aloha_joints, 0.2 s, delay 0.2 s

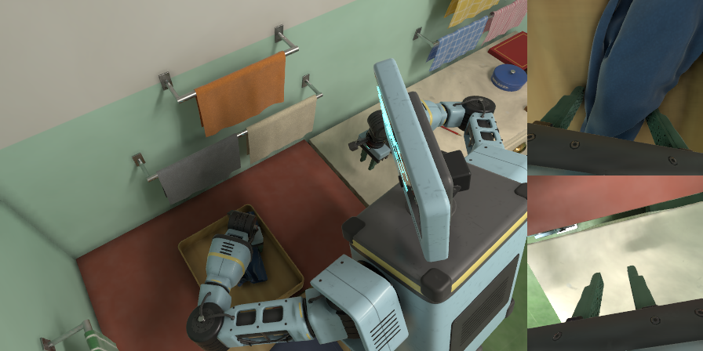R joints 88 58 -76 123 76 -91 -21, 402 -253 95, 0 1 -100, 100 -10 0, 35. L joints 79 56 -76 112 -112 84 32, 428 283 18, -1 0 -100, -37 -93 0, 83. Torso joints 445. Base. Camera -16 511 1220, 45 -32 -83, -61 -79 -3
[1.376, 0.984, -1.332, 1.948, -1.952, 1.462, 0.564, 0.76, 1.531, 1.004, -1.326, 2.145, 1.323, -1.585, -0.361, 0.31, 0.445, 0.000, 0.000, 0.000]

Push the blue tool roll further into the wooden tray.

[1.376, 0.984, -1.331, 1.948, -1.952, 1.463, 0.571, 0.70, 1.531, 1.004, -1.326, 2.145, 1.323, -1.585, -0.361, 0.31, 0.445, 0.000, 0.000, -0.001]
